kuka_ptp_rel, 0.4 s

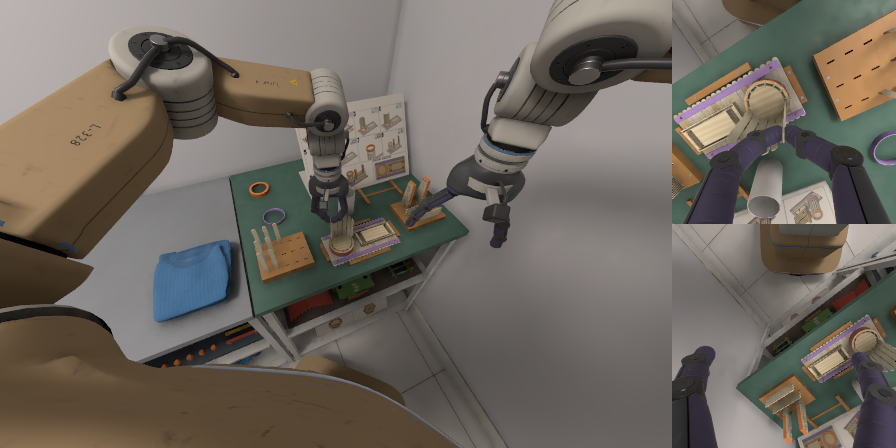R joints 125 3 -111 86 -74 35 82, 399 -94 267, 0 0 -100, 0 100 0, 126, tips 0 -74 146, 0 74 147. L joints 103 11 -114 73 -71 18 78, 465 166 133, 1 -2 -100, -27 96 -2, 0, tips 0 7 146, 0 -6 146. Torso joints 522. Base. Head 19 50. Camera 94 25 587, 61 21 -77, 32 -95 0

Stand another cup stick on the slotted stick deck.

L: PTP_REL {A1 -2.26, A2 -0.38, A3 -0.57, A4 -1.04, A5 1.42, A6 -1.46, A7 -0.30}
